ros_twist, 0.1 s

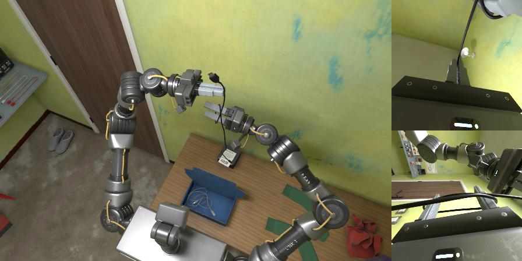R 463 30 995, 0 99 10, -25 -10 96, 79. L 437 -19 1146, 11 -98 14, 99 9 -9, 3. Base. Camera -61 -196 1793, 46 25 -85, 41 -91 -5

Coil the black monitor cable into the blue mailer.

right_twist: {linear: {x: -0.039, y: -0.004, z: 0.017}, angular: {x: 0.00, y: 0.00, z: 0.00}}
right_gripper: {position: 0.080}
left_twist: {linear: {x: 0.123, y: 0.017, z: -0.095}, angular: {x: -0.23, y: 1.59, z: -0.17}}
left_gripper: {position: 0.000}
cmd_vel: {linear: {x: 0.000, y: 0.000}, angular: {z: 0.00}}
